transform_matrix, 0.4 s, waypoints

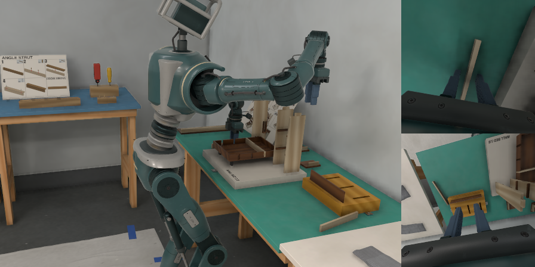R 400 -329 389, 0 0 -100, 1 100 0, 24. L 400 262 19, 0 0 -100, -5 -100 0, 33. Base. Camera -489 -1543 744, 35 88 -32, 93 -35 3
right matrix: -1.000 0.013 0.000 0.400 0.013 1.000 0.002 -0.329 0.000 0.002 -1.000 0.389; gripper: 0.024
left matrix: 0.999 -0.051 0.000 0.400 -0.051 -0.999 0.002 0.262 -0.001 -0.002 -1.000 0.019; gripper: 0.033
base: 0.000 0.000 0.000

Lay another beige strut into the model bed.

right matrix: -1.000 0.013 0.004 0.400 0.013 1.000 0.018 -0.329 -0.003 0.018 -1.000 0.389
left matrix: 0.999 -0.054 0.002 0.400 -0.054 -0.999 0.000 0.262 0.002 0.000 -1.000 0.019; gripper: 0.000
